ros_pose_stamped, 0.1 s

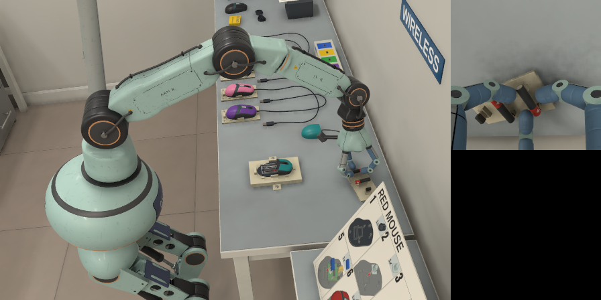R 622 -42 14, 3 -22 -98, 79 60 -11, 26, tips 0 -21 133, 18 11 133, -18 11 133. Camera 288 -1112 1083, -2 76 -65, 99 -7 -11
pose: {position: {x: 0.6224, y: -0.0419, z: 0.0138}, orientation: {x: 0.437, y: 0.892, z: -0.091, w: 0.062}}
gripper: {position: 0.0260}
thumb: {thumb_x: 0.0000, thumb_y: -0.0211, thumb_z: 0.1329}
index: {index_x: 0.0180, index_y: 0.0106, index_z: 0.1327}
middle: {middle_x: -0.0181, middle_y: 0.0107, middle_z: 0.1327}

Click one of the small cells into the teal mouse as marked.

pose: {position: {x: 0.6224, y: -0.0429, z: 0.0128}, orientation: {x: 0.437, y: 0.893, z: -0.091, w: 0.063}}
gripper: {position: 0.0186}
thumb: {thumb_x: 0.0000, thumb_y: -0.0151, thumb_z: 0.1329}
index: {index_x: 0.0140, index_y: 0.0076, index_z: 0.1327}
middle: {middle_x: -0.0141, middle_y: 0.0077, middle_z: 0.1327}
